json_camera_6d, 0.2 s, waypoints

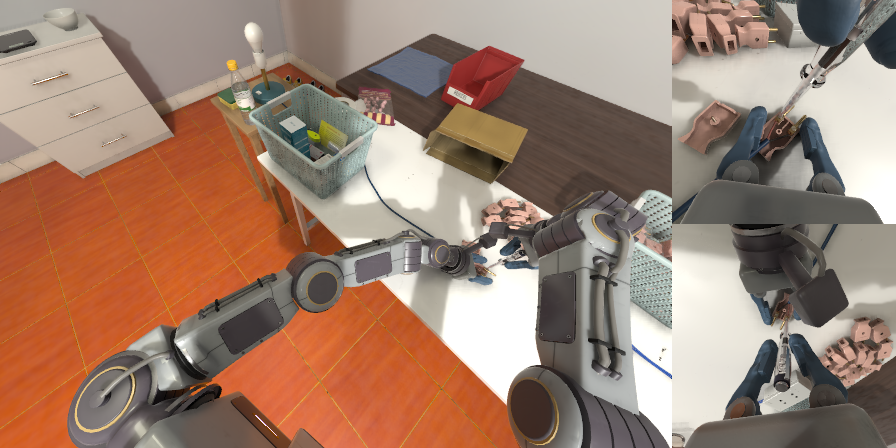R 369 71 473, 1 44 90, -3 -90 44, 12. L 366 115 561, 88 31 37, -9 86 -50, 38. Base. Camera 558, 0 -50 -87
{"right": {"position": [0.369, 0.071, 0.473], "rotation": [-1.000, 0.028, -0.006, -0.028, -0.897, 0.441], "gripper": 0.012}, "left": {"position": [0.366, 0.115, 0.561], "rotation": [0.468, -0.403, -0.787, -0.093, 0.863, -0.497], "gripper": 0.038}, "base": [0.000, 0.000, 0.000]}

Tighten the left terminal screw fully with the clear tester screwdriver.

{"right": {"position": [0.367, 0.070, 0.475], "rotation": [-0.887, -0.414, 0.204, 0.461, -0.805, 0.374], "gripper": 0.000}, "left": {"position": [0.365, 0.116, 0.560], "rotation": [0.470, -0.404, -0.785, -0.084, 0.865, -0.495], "gripper": 0.030}, "base": [0.000, 0.000, 0.001]}
